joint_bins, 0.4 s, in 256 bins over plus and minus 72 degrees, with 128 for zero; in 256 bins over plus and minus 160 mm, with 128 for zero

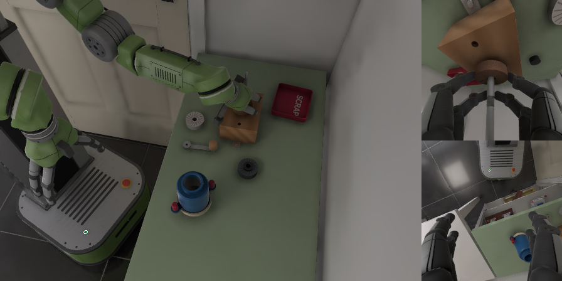R joints -17 -48 92 74 105 165 32, 374 -109 236, 0 0 -100, 0 100 0, 126, tips 18 -74 147, 18 74 147, -18 74 147, -18 -74 147. L joints 0 7 31 59 105 114 135, 550 355 104, 4 61 -79, -100 7 1, 50, tips 18 32 146, 18 -34 146, -18 -11 141, -18 12 141. Torso joints 745. Base. Camera 824 -256 918, -29 45 -84, 85 53 0

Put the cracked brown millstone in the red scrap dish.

128 128 128 128 128 128 128 255 128 128 128 128 128 128 128 128 128 128 128 128 128 126 133 130 124 134 121 70 128 129 129 128 128 128 128 128 128 128 128 128 128 128 128 128
